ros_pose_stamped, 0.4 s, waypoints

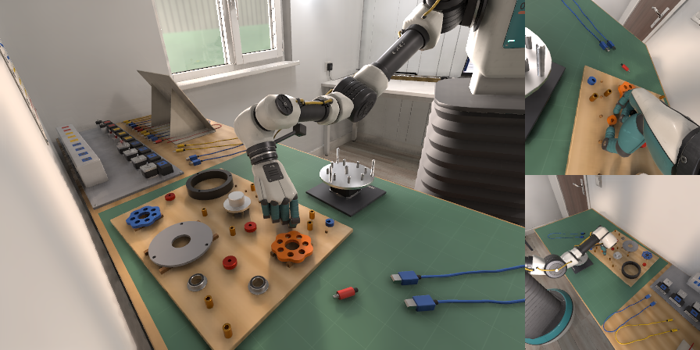R 560 -415 8, 0 0 -100, 65 76 0, 16, tips 17 25 106, 17 69 108, 6 43 75, -10 40 66, -22 39 60. Base. Camera 981 -197 387, -74 -47 -48, -49 87 -9
pose: {position: {x: 0.5601, y: -0.4149, z: 0.0084}, orientation: {x: -0.349, y: -0.937, z: 0.000, w: 0.001}}
gripper: {position: 0.0156}
thumb: {thumb_x: 0.0167, thumb_y: 0.0254, thumb_z: 0.1061}
index: {index_x: 0.0170, index_y: 0.0687, index_z: 0.1076}
middle: {middle_x: 0.0061, middle_y: 0.0433, middle_z: 0.0746}
ring: {ring_x: -0.0099, ring_y: 0.0401, ring_z: 0.0660}
little: {little_x: -0.0218, little_y: 0.0386, little_z: 0.0595}
base: {forward: 0.0000, left: 0.0000, turn_left: 0.000}

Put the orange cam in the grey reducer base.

pose: {position: {x: 0.5598, y: -0.4146, z: 0.0058}, orientation: {x: -0.349, y: -0.937, z: -0.001, w: 0.001}}
gripper: {position: 0.0153}
thumb: {thumb_x: 0.0166, thumb_y: 0.0253, thumb_z: 0.1060}
index: {index_x: 0.0168, index_y: 0.0688, index_z: 0.1076}
middle: {middle_x: 0.0061, middle_y: 0.0441, middle_z: 0.0739}
ring: {ring_x: -0.0100, ring_y: 0.0409, ring_z: 0.0656}
little: {little_x: -0.0216, little_y: 0.0386, little_z: 0.0595}
base: {forward: 0.0001, left: 0.0000, turn_left: 0.001}
